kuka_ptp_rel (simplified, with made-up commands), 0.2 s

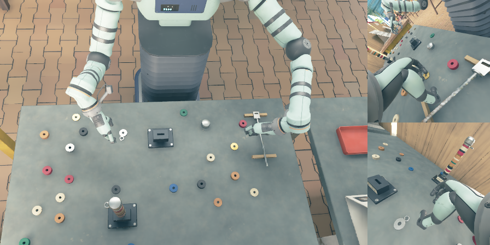R joints 31 18 17 106 79 -119 42, 528 -259 112, -7 33 -94, 98 19 -1, 28, tips 13 11 91, 13 67 91, 5 37 62. L joints 57 54 -44 66 136 -99 -49, 537 282 60, -7 3 -100, 7 100 2, 26, tips 13 -13 91, 13 -66 92, 5 -37 63. Torso joints 214. Base. Camera 981 -148 1142, -42 13 -90, 9 99 10

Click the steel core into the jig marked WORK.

R: PTP_REL {A1 0.09, A2 0.05, A3 0.01, A4 -0.03, A5 0.07, A6 -0.06, A7 0.07}
R: GRIP(27.7)
L: PTP_REL {A1 3.56, A2 4.68, A3 -7.80, A4 -5.57, A5 7.45, A6 3.81, A7 -9.69}
L: GRIP(26.0)
